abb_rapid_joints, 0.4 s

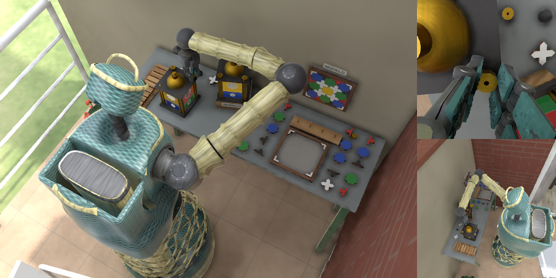R joints 111 28 82 120 -73 -83 -155, 554 46 190, 0 0 -100, 90 -43 0, 20. Torso joints 617. Base. Camera -401 -694 1678, 40 29 -87, 49 -87 -6
MoveAbsJ [111.1,27.6,81.8,119.8,-72.6,-82.7,-154.6], vmax, fine, tool0;
g_MoveTo 19.6;
Set_torso [616.8];
Set_base [0.0,0.0,0.0];

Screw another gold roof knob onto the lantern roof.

MoveAbsJ [110.4,27.7,81.9,120.0,-73.3,-82.7,-154.4], vmax, fine, tool0;
g_MoveTo 10.5;
